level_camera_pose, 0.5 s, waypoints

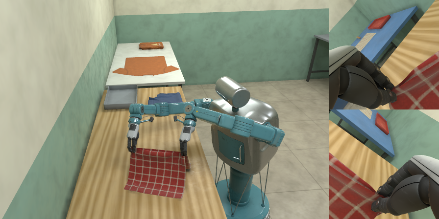R -184 854 1176, -5 98 -21, -22 -22 -95, 0, tips 15 38 126, 21 51 126, 4 51 125. L 79 837 1120, -5 98 -21, 22 21 95, 0, tips 15 -38 125, 20 -52 126, 4 -50 125. Base. Camera 1018, -1 46 89, 100 2 0
R454713544495598479478478405000t500500500i500500500m500500500 L520709530495598479522521595000t500500500i500500500m500500500 B500500500

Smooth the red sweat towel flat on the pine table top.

R452700539489594466471465411000t502523492i499487495m500494497 L516696518489594467529535589000t502480493i500512495m501504497
